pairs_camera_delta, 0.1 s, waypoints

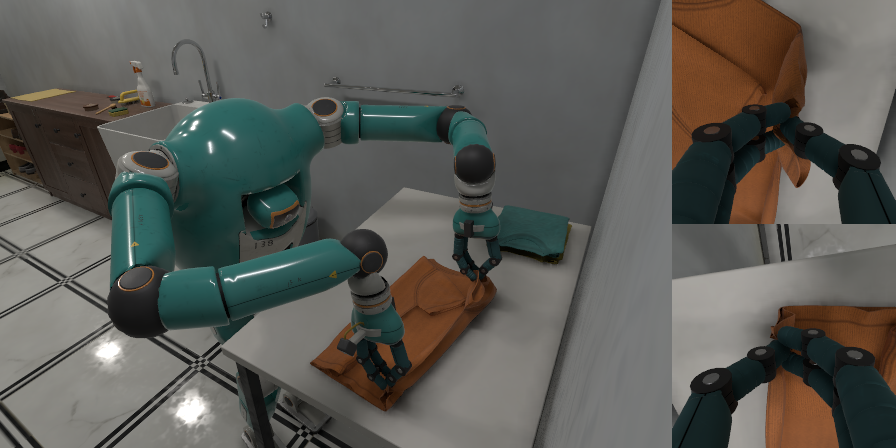R 86 255 687, 20 90 37, -75 -10 65, 0, tips 0 -4 146, 12 3 147, -12 4 147. L 293 99 855, 16 90 41, 78 14 -62, 0, tips 0 6 146, 12 -3 146, -12 -4 147. Base. Camera 1408, -6 -86 -50

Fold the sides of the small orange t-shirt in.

R: position x=-2 y=-1 z=+2 rotation rx=-1.1 ry=+0.6 rz=-0.8 thumb thumb_x=+0 thumb_y=+33 thumb_z=-24 index index_x=+0 index_y=-27 index_z=-17 middle middle_x=+0 middle_y=-27 middle_z=-16 | L: position x=-8 y=-2 z=+6 rotation rx=+1.9 ry=-2.2 rz=+1.7 thumb thumb_x=+0 thumb_y=-33 thumb_z=-24 index index_x=+0 index_y=+26 index_z=-16 middle middle_x=+0 middle_y=+27 middle_z=-16 | base forward=+0 left=+0 turn_left=+0.0
